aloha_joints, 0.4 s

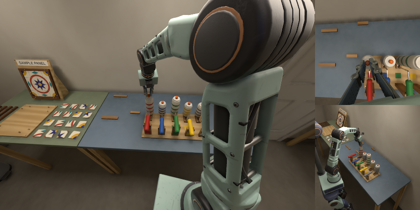R joints -31 21 6 97 -9 46 19, 503 317 242, 28 12 -95, 39 -92 1, 16. Torso joints 397. Base. Camera -1 152 675, 68 14 -72, 21 -98 0
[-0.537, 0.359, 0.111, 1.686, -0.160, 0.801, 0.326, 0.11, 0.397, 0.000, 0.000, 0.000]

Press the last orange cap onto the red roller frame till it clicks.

[-0.536, 0.364, 0.111, 1.691, -0.161, 0.789, 0.328, 0.00, 0.397, 0.000, 0.000, 0.000]
